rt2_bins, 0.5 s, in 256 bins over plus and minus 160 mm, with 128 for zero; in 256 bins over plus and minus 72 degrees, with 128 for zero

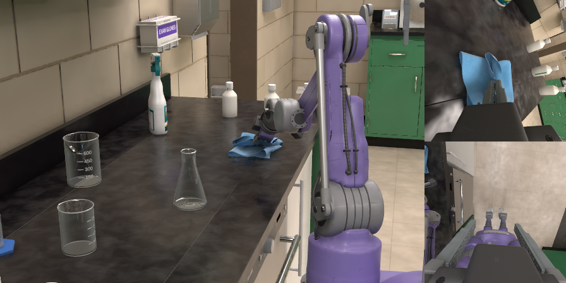R 348 40 370, 0 0 -100, 0 -100 0, 80. L 512 491 45, 71 43 -56, 65 -7 76, 3. Camera -1242 85 578, 91 28 -29, 29 -96 -2

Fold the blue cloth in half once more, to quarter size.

0 128 128 128 128 128 128 0 127 128 127 128 127 128 247
